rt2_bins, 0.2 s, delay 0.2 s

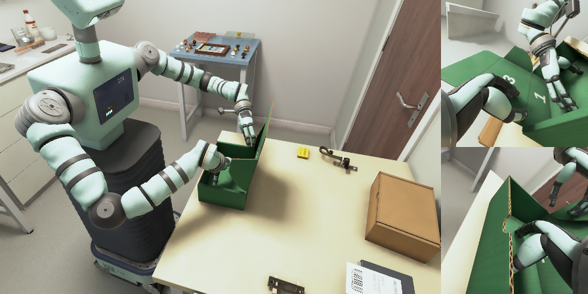R 498 -6 13, 2 3 -100, 42 91 3, 81, tips 13 -11 103, 18 89 104, 4 90 105. L 555 78 119, 35 -37 -86, -41 77 -50, 31, tips 13 -18 104, 18 -61 105, 3 -63 106. Base. Camera 700 -616 677, -26 73 -63, 94 35 1

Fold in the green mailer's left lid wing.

0 128 128 128 128 128 128 25 128 128 128 128 128 128 128 127 128 116 147 129 122 137 116 157 128 128 128 128 128 128 128 129 128 128 128 128
